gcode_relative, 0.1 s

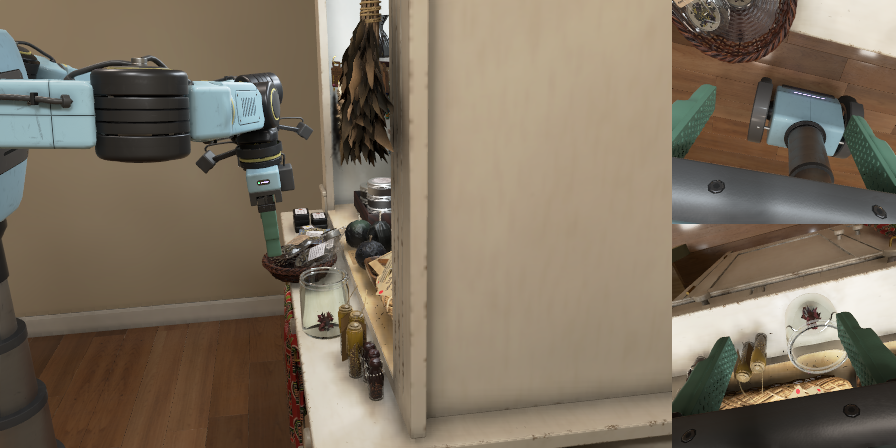R 464 -11 161, 7 1 -100, 0 100 1, 80. L 456 206 157, -1 0 -100, 0 -100 0, 102. Camera 460 -959 485, 11 95 -31, 99 -12 -4

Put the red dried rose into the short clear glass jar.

T1 G91 G1 X-6.3 Y-2.6 Z2.3 A0.0 B-0.1 C0.0 S109.9
